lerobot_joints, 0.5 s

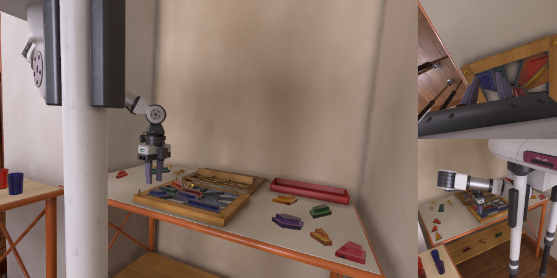R joints -64 107 110 131 90 64 -139, 593 21 69, 0 0 -100, 96 -27 0, 36. Torso joints 639. Base. Camera -113 -375 297, 96 28 -10, 29 -96 6
{"j1.pos": -63.8, "j2.pos": 106.8, "j3.pos": 110.5, "j4.pos": 131.5, "j5.pos": 90.4, "j6.pos": 63.6, "j7.pos": -138.9, "grip.pos": 33, "t1.pos": 639.1, "forward.pos": 0.0, "left.pos": 0.0, "turn_left.pos": 0.0}

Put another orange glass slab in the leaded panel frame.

{"j1.pos": -69.0, "j2.pos": 105.0, "j3.pos": 110.2, "j4.pos": 114.0, "j5.pos": 83.5, "j6.pos": 65.6, "j7.pos": -96.3, "grip.pos": 30, "t1.pos": 639.1, "forward.pos": 0.2, "left.pos": 0.0, "turn_left.pos": 0.0}
